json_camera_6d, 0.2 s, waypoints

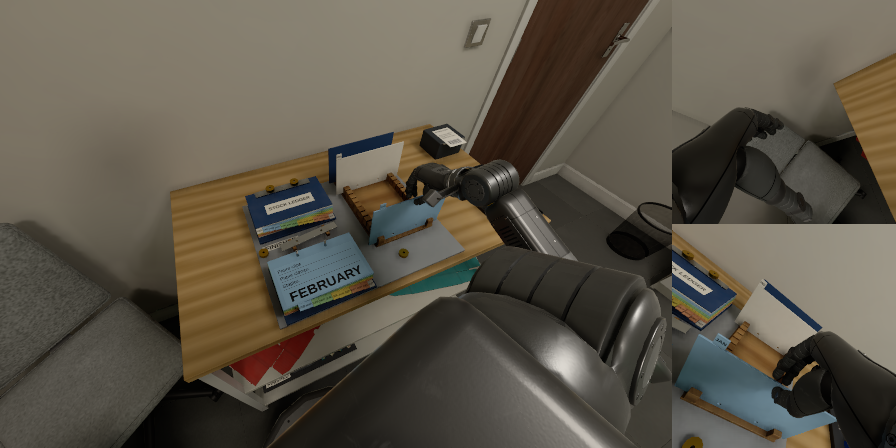R 204 -69 700, -10 45 89, -39 -84 38, 8, tips 15 36 124, 23 58 126, 6 58 126, -10 40 66, -21 40 59. L -465 -39 320, 0 64 77, 62 61 -50, 96, tips 15 12 123, 21 -106 124, 4 -106 125, -13 -107 122, -28 -104 102. Base. Head -38 50. Camera 662, 0 -64 -77
{"right": {"position": [0.204, -0.069, 0.700], "rotation": [-0.917, 0.305, -0.257, -0.387, -0.840, 0.382], "gripper": 0.008, "thumb": [0.015, 0.036, 0.124], "index": [0.023, 0.058, 0.126], "middle": [0.006, 0.058, 0.126], "ring": [-0.010, 0.040, 0.066], "little": [-0.021, 0.040, 0.059]}, "left": {"position": [-0.465, -0.039, 0.320], "rotation": [0.787, -0.473, 0.396, 0.617, 0.605, -0.503], "gripper": 0.096, "thumb": [0.015, 0.012, 0.123], "index": [0.021, -0.106, 0.124], "middle": [0.004, -0.106, 0.125], "ring": [-0.013, -0.107, 0.122], "little": [-0.028, -0.104, 0.102]}, "base": [0.000, 0.000, 0.000], "head": [-0.664, 0.873]}

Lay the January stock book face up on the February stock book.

{"right": {"position": [0.204, -0.063, 0.707], "rotation": [-0.917, 0.306, -0.256, -0.386, -0.840, 0.381], "gripper": 0.008, "thumb": [0.015, 0.035, 0.124], "index": [0.023, 0.058, 0.126], "middle": [0.006, 0.058, 0.126], "ring": [-0.010, 0.040, 0.066], "little": [-0.021, 0.040, 0.059]}, "left": {"position": [-0.465, -0.039, 0.320], "rotation": [0.787, -0.474, 0.395, 0.617, 0.604, -0.504], "gripper": 0.096, "thumb": [0.015, 0.012, 0.123], "index": [0.021, -0.106, 0.124], "middle": [0.004, -0.106, 0.125], "ring": [-0.013, -0.107, 0.122], "little": [-0.028, -0.104, 0.102]}, "base": [0.000, 0.000, 0.000], "head": [-0.664, 0.873]}
